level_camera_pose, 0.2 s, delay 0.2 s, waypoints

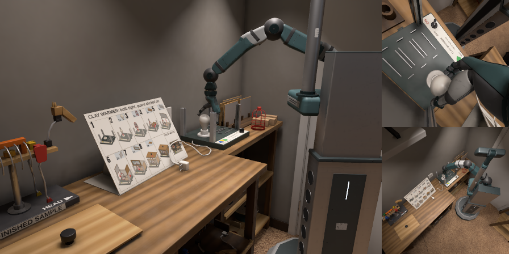R 79 358 1447, -52 80 29, 70 60 -38, 75, tips 15 2 125, 21 92 126, 4 91 126. Base. Camera 471, 0 27 96, 100 0 0
R520590612448580529570560462075t500500500i500500500m500500500 B500500500

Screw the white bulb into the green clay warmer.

R520590612448580530570560461068t500503500i500497500m500495500
